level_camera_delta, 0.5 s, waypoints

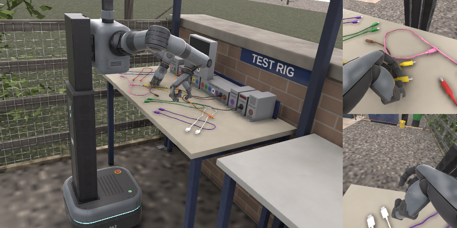R 91 577 1444, 25 88 -40, -95 14 -29, 18, tips 17 22 108, 26 70 109, 6 44 75, -13 40 67. L -82 715 2078, -39 88 27, 13 -23 96, 0, tips 17 -33 108, 25 -55 109, 6 -44 72, -13 -40 64. Base. Camera 1568, 3 41 91, 100 -7 0

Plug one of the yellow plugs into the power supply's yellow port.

R500500500500500500501t500500501i500500500m500500500r500500500 L500482499500500500501t501496498i500504498m500500495r500500495 B500500500
